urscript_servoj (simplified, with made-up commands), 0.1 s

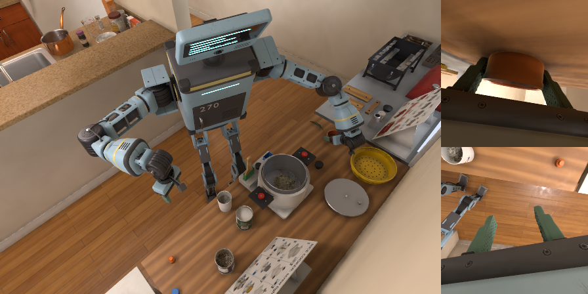R joints 111 62 -86 111 94 -96 4, 441 -323 310, -1 0 -100, 71 -71 -1, 62. L joints 76 59 -108 52 94 -91 -14, 262 616 16, -73 10 -67, -13 -99 0, 83. Torso joints 474. Base. Camera 982 -256 1209, -60 16 -79, 34 94 -7
right: servoj([1.9292, 1.0889, -1.5034, 1.9342, 1.6433, -1.6714, 0.0660])
right: rq_move(112)
left: servoj([1.3342, 1.0313, -1.8870, 0.9057, 1.6337, -1.5923, -0.2377])
left: rq_move(63)
set_torso([0.474])
set_base([0.000, 0.000, 0.0000])

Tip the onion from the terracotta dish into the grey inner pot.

right: servoj([1.9061, 1.0609, -1.5062, 1.8909, 1.6790, -1.6666, 0.1360])
right: rq_move(22)
left: servoj([1.3427, 1.0350, -1.8853, 0.9134, 1.6301, -1.6004, -0.2340])
left: rq_move(14)
set_base([0.000, 0.000, 0.0002])
